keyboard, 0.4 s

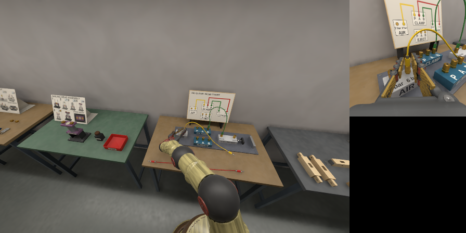R 86 846 751, 62 12 78, 79 -2 -62, 24. Base. Camera 961, 0 67 74, 100 0 0

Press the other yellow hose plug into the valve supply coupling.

> a6 r43 s48 i7 e11 j14 z16
